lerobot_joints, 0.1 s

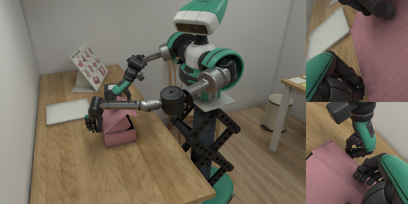R joints 71 26 -66 113 42 -99 66, 466 -5 1006, -6 -2 -100, 99 8 -6, 48, tips 15 16 124, 21 79 125, 4 80 125, -13 81 122, -27 82 109. L joints 81 17 -82 50 110 -64 -62, 601 25 910, 0 0 -100, -8 100 0, 0, tips 14 -41 123, 22 -51 126, 4 -49 125, -13 -51 122, -28 -53 109. Torso joints 283. Base. Camera 685 1074 1605, -30 -83 -47, -94 35 -2
{"right_j1.pos": 71.0, "right_j2.pos": 25.9, "right_j3.pos": -65.9, "right_j4.pos": 112.8, "right_j5.pos": 41.6, "right_j6.pos": -99.1, "right_j7.pos": 66.2, "right_grip.pos": 50, "right_thumb_x.pos": 15.1, "right_thumb_y.pos": 16.4, "right_thumb_z.pos": 124.1, "right_index_x.pos": 21.3, "right_index_y.pos": 79.0, "right_index_z.pos": 125.3, "right_middle_x.pos": 3.9, "right_middle_y.pos": 79.6, "right_middle_z.pos": 124.9, "right_ring_x.pos": -12.5, "right_ring_y.pos": 80.8, "right_ring_z.pos": 121.8, "right_little_x.pos": -27.2, "right_little_y.pos": 82.3, "right_little_z.pos": 109.1, "left_j1.pos": 81.4, "left_j2.pos": 17.1, "left_j3.pos": -81.7, "left_j4.pos": 49.5, "left_j5.pos": 109.6, "left_j6.pos": -64.4, "left_j7.pos": -62.1, "left_grip.pos": 0, "left_thumb_x.pos": 14.3, "left_thumb_y.pos": -41.1, "left_thumb_z.pos": 122.5, "left_index_x.pos": 21.7, "left_index_y.pos": -50.7, "left_index_z.pos": 125.8, "left_middle_x.pos": 4.2, "left_middle_y.pos": -49.1, "left_middle_z.pos": 124.6, "left_ring_x.pos": -12.8, "left_ring_y.pos": -51.2, "left_ring_z.pos": 122.0, "left_little_x.pos": -27.8, "left_little_y.pos": -52.9, "left_little_z.pos": 108.7, "t1.pos": 283.4, "forward.pos": 0.0, "left.pos": 0.0, "turn_left.pos": 0.0}

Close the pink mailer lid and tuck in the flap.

{"right_j1.pos": 68.8, "right_j2.pos": 29.1, "right_j3.pos": -70.0, "right_j4.pos": 119.6, "right_j5.pos": 30.2, "right_j6.pos": -95.5, "right_j7.pos": 70.5, "right_grip.pos": 32, "right_thumb_x.pos": 16.1, "right_thumb_y.pos": 26.4, "right_thumb_z.pos": 123.1, "right_index_x.pos": 21.3, "right_index_y.pos": 73.0, "right_index_z.pos": 125.3, "right_middle_x.pos": 3.9, "right_middle_y.pos": 77.6, "right_middle_z.pos": 124.9, "right_ring_x.pos": -12.5, "right_ring_y.pos": 75.5, "right_ring_z.pos": 121.8, "right_little_x.pos": -27.2, "right_little_y.pos": 77.7, "right_little_z.pos": 109.1, "left_j1.pos": 81.3, "left_j2.pos": 17.1, "left_j3.pos": -81.6, "left_j4.pos": 49.5, "left_j5.pos": 109.7, "left_j6.pos": -64.3, "left_j7.pos": -62.2, "left_grip.pos": 0, "left_thumb_x.pos": 15.4, "left_thumb_y.pos": -43.2, "left_thumb_z.pos": 122.5, "left_index_x.pos": 21.2, "left_index_y.pos": -48.9, "left_index_z.pos": 125.1, "left_middle_x.pos": 4.2, "left_middle_y.pos": -48.7, "left_middle_z.pos": 124.4, "left_ring_x.pos": -12.8, "left_ring_y.pos": -51.2, "left_ring_z.pos": 122.1, "left_little_x.pos": -27.9, "left_little_y.pos": -52.9, "left_little_z.pos": 108.7, "t1.pos": 283.3, "forward.pos": -0.1, "left.pos": 0.0, "turn_left.pos": 0.0}
